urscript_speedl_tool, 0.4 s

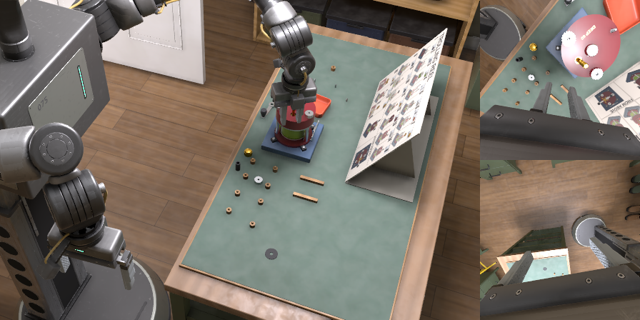R -232 960 570, 0 100 0, -96 0 27, 110. L 156 1230 1212, 0 100 0, 98 0 22, 32. Base. Camera 1418, 1 76 65, 100 -2 0

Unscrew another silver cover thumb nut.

speedl(in_tool([0.000, 0.000, 0.000, 0.00, 0.00, 0.00]), a=5) # right
rq_move(0) # right
speedl(in_tool([0.089, 0.125, -0.057, -0.01, -0.01, 0.72]), a=5) # left
rq_move(181) # left
set_base([0.000, 0.000, 0.000])
